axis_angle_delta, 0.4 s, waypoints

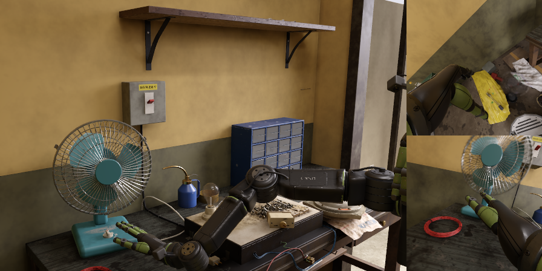R 561 -684 799, 47 -59 -66, -14 -79 60, 49, tips 69 88 87, 34 146 93, 6 157 97, -23 148 93, -49 123 83. L 360 -24 1147, 0 0 -100, -100 0 0, 96, tips 15 12 123, 21 -106 124, 4 -106 125, -13 -107 122, -28 -104 102. Camera 1045 218 1359, -64 -75 -19, -76 65 0

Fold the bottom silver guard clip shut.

right position: 0.0 1.8 0.6; rotation: 0.98 0.12 -0.19 0.9; thumb: 0.0 -0.1 0.0; index: 0.0 0.1 -0.1; middle: 0.0 -0.1 0.1; ring: 0.0 0.0 0.0; little: 0.0 0.1 -0.1
left position: 0.0 -0.1 0.0; rotation: -0.50 -0.85 -0.16 0.1
